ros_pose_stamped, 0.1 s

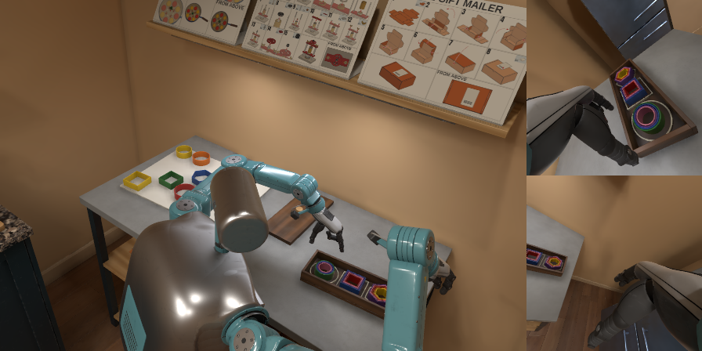R 436 -363 389, 0 0 -100, 100 0 0, 96, tips 15 -12 123, 21 106 124, 4 106 125. L 550 90 101, 1 0 -100, -67 74 -1, 61, tips 15 5 124, 15 -98 126, 7 -44 74. Base. Camera -190 -759 1110, 40 72 -56, 89 -45 6
right_pose: {position: {x: 0.4363, y: -0.3628, z: 0.3891}, orientation: {x: -0.707, y: -0.707, z: 0.001, w: 0.002}}
right_gripper: {position: 0.0960}
right_thumb: {thumb_x: 0.0150, thumb_y: -0.0120, thumb_z: 0.1231}
right_index: {index_x: 0.0212, index_y: 0.1056, index_z: 0.1243}
right_middle: {middle_x: 0.0040, middle_y: 0.1063, middle_z: 0.1253}
left_pose: {position: {x: 0.5500, y: 0.0904, z: 0.1007}, orientation: {x: -0.360, y: 0.933, z: -0.004, w: 0.004}}
left_gripper: {position: 0.0613}
left_thumb: {thumb_x: 0.0153, thumb_y: 0.0052, thumb_z: 0.1243}
left_index: {index_x: 0.0149, index_y: -0.0983, index_z: 0.1258}
left_middle: {middle_x: 0.0066, middle_y: -0.0437, middle_z: 0.0738}
base: {forward: 0.0000, left: 0.0000, turn_left: 0.000}

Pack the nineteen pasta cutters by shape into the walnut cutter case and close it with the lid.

right_pose: {position: {x: 0.4360, y: -0.3627, z: 0.3895}, orientation: {x: -0.707, y: -0.707, z: 0.001, w: 0.001}}
left_pose: {position: {x: 0.5359, y: 0.1468, z: 0.1007}, orientation: {x: -0.408, y: 0.913, z: 0.001, w: 0.005}}
left_gripper: {position: 0.0607}
left_thumb: {thumb_x: 0.0154, thumb_y: 0.0052, thumb_z: 0.1243}
left_index: {index_x: 0.0150, index_y: -0.0990, index_z: 0.1257}
left_middle: {middle_x: 0.0066, middle_y: -0.0437, middle_z: 0.0740}
